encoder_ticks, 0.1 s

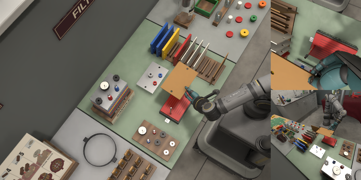R joints -17 -4 39 117 -50 66 -77, 390 180 992, 90 -43 -9, -8 5 -100, 0, tips 14 38 102, 17 49 105, 3 49 105. Torso joints 430. Base. Camera 220 682 2215, 28 -28 -92, -83 -56 -8
1858,2008,2487,3383,1478,2798,1170,0,14,38,102,17,49,105,3,49,105,430,0,0,2048

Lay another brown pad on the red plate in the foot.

1810,2089,2539,3376,1414,2853,1251,0,15,50,97,18,42,102,3,45,103,430,0,0,2048
